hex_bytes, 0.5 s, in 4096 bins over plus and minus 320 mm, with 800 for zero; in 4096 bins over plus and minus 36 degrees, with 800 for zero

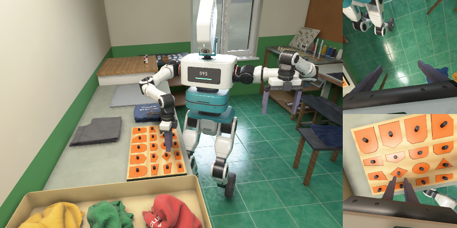R -41 681 946, 0 100 0, 24 1 97, 27. L 497 514 978, 0 100 0, 100 0 -5, 128. Base. Camera 1529, -2 46 89, 100 4 0

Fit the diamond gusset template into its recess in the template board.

6558CA61E7F17F48059AF800800800800800800000800800800
